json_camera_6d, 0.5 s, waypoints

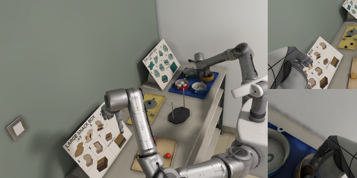R 587 -129 2070, 15 81 56, 63 -52 58, 15, tips 15 28 134, 17 71 135, 7 47 74, -10 45 66. L -79 152 1119, 15 81 57, 52 42 -74, 104, tips 9 10 133, 25 -112 135, 6 -113 135, -11 -113 131. Base. Camera 1995, -15 -81 -56
{"right": {"position": [0.587, -0.129, 2.070], "rotation": [-0.760, -0.268, 0.592, 0.631, -0.519, 0.576], "gripper": 0.015, "thumb": [0.015, 0.028, 0.134], "index": [0.017, 0.071, 0.135], "middle": [0.007, 0.047, 0.074], "ring": [-0.010, 0.045, 0.066]}, "left": {"position": [-0.079, 0.152, 1.119], "rotation": [0.840, -0.410, 0.355, 0.520, 0.423, -0.742], "gripper": 0.104, "thumb": [0.009, 0.010, 0.133], "index": [0.025, -0.112, 0.135], "middle": [0.006, -0.113, 0.135], "ring": [-0.011, -0.113, 0.131]}, "base": [0.000, 0.000, 0.000]}

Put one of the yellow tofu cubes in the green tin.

{"right": {"position": [0.552, -0.174, 2.018], "rotation": [-0.798, -0.236, 0.554, 0.583, -0.533, 0.613], "gripper": 0.031, "thumb": [0.014, 0.018, 0.134], "index": [0.017, 0.083, 0.135], "middle": [0.007, 0.047, 0.079], "ring": [-0.010, 0.044, 0.070]}, "left": {"position": [-0.078, 0.152, 1.119], "rotation": [0.840, -0.411, 0.355, 0.520, 0.423, -0.742], "gripper": 0.104, "thumb": [0.009, 0.010, 0.133], "index": [0.025, -0.112, 0.135], "middle": [0.006, -0.113, 0.135], "ring": [-0.011, -0.113, 0.131]}, "base": [0.000, 0.000, 0.000]}
